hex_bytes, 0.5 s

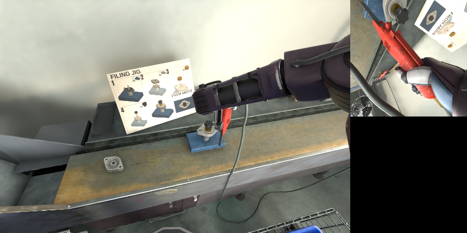R 230 309 401, 97 8 21, -22 51 83, 0, tips 47 50 81, 21 41 96, 6 21 71, -5 22 73, -16 23 70. Base. Head 22 45. Camera 577, 0 71 71, 100 0 0

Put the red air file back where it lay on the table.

81C7CD5CD3F364D88CFFF800800800800800800800800800800800800800800800800800800800800
